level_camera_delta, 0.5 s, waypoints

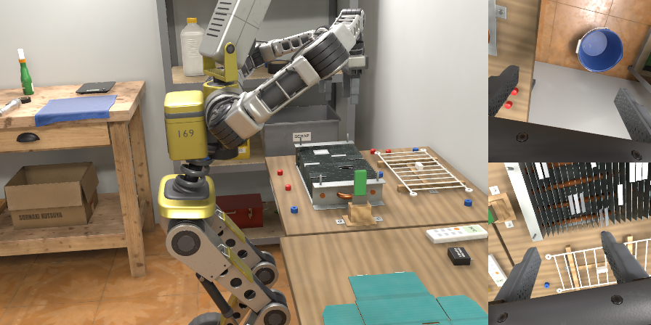R 282 367 1443, 0 100 0, -9 0 100, 70. L 271 456 1860, 0 100 0, -5 0 100, 110. Base. Camera 654, -2 36 93, 100 5 0

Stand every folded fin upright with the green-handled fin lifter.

R503569320500505501480 L500500500 B500500500
